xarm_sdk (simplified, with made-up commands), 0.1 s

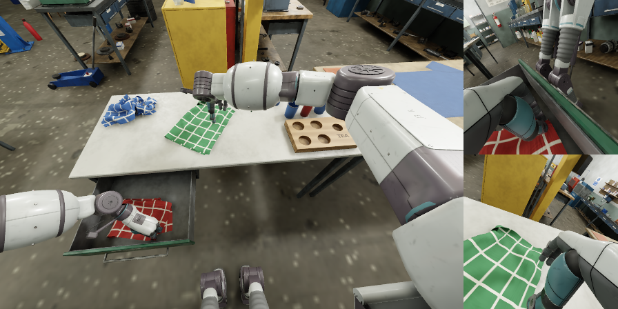R 793 7 900, 0 0 -100, 89 -45 0, 80, tips 21 8 153, 30 108 155, 6 108 155. L 293 343 659, -19 7 -98, 23 97 2, 0, tips 22 -46 154, 25 -66 155, 9 -54 87. Base. Camera 180 -6 1443, 55 -5 -84, -9 -100 0
right.set_servo_cartesian([792.7, 7.4, 899.8, 179.8, -0.1, 62.9])
right.set_gripper_position(571)
right.move_thumb(21.3, 7.6, 153.1)
right.move_index(29.6, 108.0, 154.8)
right.move_middle(6.0, 108.1, 154.5)
left.set_servo_cartesian([293.1, 343.2, 658.6, 178.6, -11.6, 166.8])
left.set_gripper_position(0)
left.move_thumb(21.8, -46.3, 153.6)
left.move_index(24.8, -66.0, 155.4)
left.move_middle(8.6, -54.0, 87.1)
base.move(0.0, 0.0, 0.0)

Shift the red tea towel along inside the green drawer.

right.set_servo_cartesian([792.4, 7.2, 899.6, 179.8, -0.2, 62.9])
right.set_gripper_position(573)
right.move_thumb(21.4, 7.7, 153.1)
right.move_index(29.6, 107.9, 154.9)
right.move_middle(5.9, 108.6, 154.5)
left.set_servo_cartesian([295.5, 342.2, 669.5, 178.6, -11.6, 166.9])
left.set_gripper_position(1)
left.move_thumb(24.8, -77.8, 140.6)
left.move_index(31.1, -34.6, 141.4)
left.move_middle(8.6, -53.9, 83.1)
base.move(-0.1, -0.2, 0.0)
